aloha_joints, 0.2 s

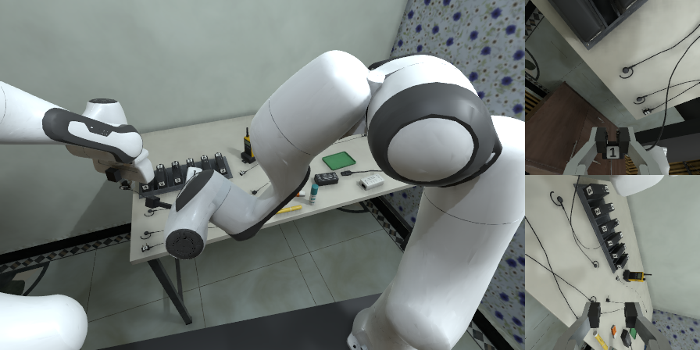R joints 34 13 26 129 -100 50 -118, 440 101 204, 87 7 -49, 49 -28 83, 26. L joints -26 17 32 123 -17 52 -190, 591 321 152, -13 9 -99, -45 -89 -2, 13. Camera -83 -14 760, 72 -13 -68, -18 -98 0
[-0.454, 0.291, 0.561, 2.153, -0.295, 0.908, -3.311, 0.17, 0.598, 0.229, 0.446, 2.257, -1.744, 0.876, -2.055, 0.33]

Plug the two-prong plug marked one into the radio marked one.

[-0.346, 0.359, 0.574, 2.007, -0.331, 1.181, -3.220, 0.00, 0.612, 0.342, 0.440, 2.106, -1.743, 0.897, -2.116, 0.33]
